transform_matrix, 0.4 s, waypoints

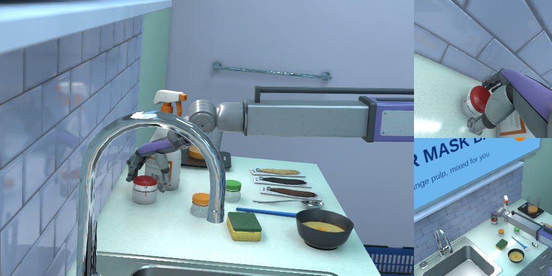R 844 370 961, 10 1 -99, 99 9 10, 77, tips 15 1 122, 21 93 122, 4 94 123, -13 94 120, -28 94 102. Camera 158 1519 1436, 40 -88 -25, -90 -44 9
matrix: -0.095 0.991 0.100 0.844 0.996 0.094 0.008 0.370 -0.001 0.100 -0.995 0.961; gripper: 0.077; thumb: 0.015 0.001 0.122; index: 0.021 0.093 0.122; middle: 0.004 0.094 0.123; ring: -0.013 0.094 0.120; little: -0.028 0.094 0.102

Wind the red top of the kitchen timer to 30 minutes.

matrix: -0.450 0.888 0.090 0.845 0.893 0.447 0.052 0.369 0.006 0.104 -0.995 0.962; gripper: 0.078; index: 0.021 0.094 0.122; little: -0.028 0.093 0.103
